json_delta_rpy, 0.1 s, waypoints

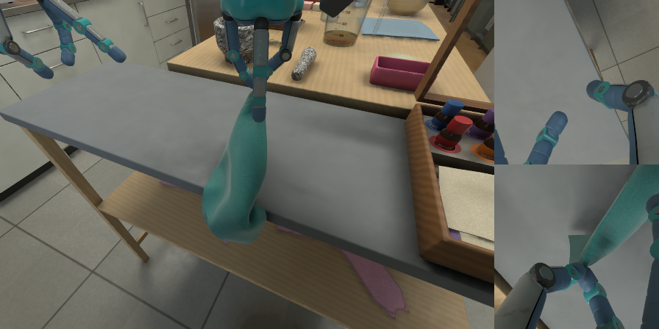R 448 -18 986, 9 -2 -100, 6 100 -2, 0, tips 0 1 120, 75 0 122, 0 8 125, -83 0 119. L 471 265 998, 0 0 -100, -100 9 0, 28, tips 0 21 123, 96 0 108, 0 -21 123, -95 0 110. Base. Head 0 46. Camera 157 0 1118, 70 0 -72, 0 -100 0

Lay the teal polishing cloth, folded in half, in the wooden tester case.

{"right": {"position": {"x": 5.0, "y": -2.0, "z": -1.5}, "thumb": {"thumb_x": 0.0, "thumb_y": 19.8, "thumb_z": -16.0}, "index": {"index_x": -0.5, "index_y": 0.0, "index_z": 0.2}, "middle": {"middle_x": 0.0, "middle_y": -36.4, "middle_z": -32.9}, "ring": {"ring_x": -1.5, "ring_y": 0.0, "ring_z": -1.7}}, "left": {"position": {"x": -0.5, "y": -0.2, "z": 0.1}, "grip": 0.23, "thumb": {"thumb_x": 0.0, "thumb_y": 0.8, "thumb_z": 0.1}, "index": {"index_x": -1.3, "index_y": 0.0, "index_z": 0.7}, "middle": {"middle_x": 0.0, "middle_y": -0.4, "middle_z": 0.0}, "ring": {"ring_x": -1.6, "ring_y": 0.0, "ring_z": -1.6}}, "base": {"forward": -0.7, "left": 0.0, "turn_left": 0.0}, "head": {"pan": -0.2, "tilt": -0.1}}
